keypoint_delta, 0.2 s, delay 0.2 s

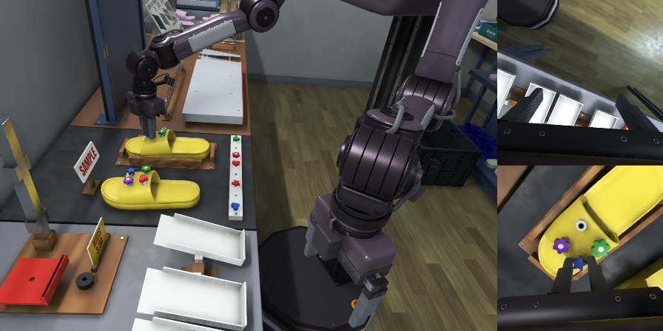R -257 559 904, 0 100 0, 81 0 -59, 22. L 155 413 303, 0 100 0, 37 0 -93, 110. Base. Camera 650, 5 59 81, 100 -8 0

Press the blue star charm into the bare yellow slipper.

R502500499488501509512501491 L502500500 B500500500
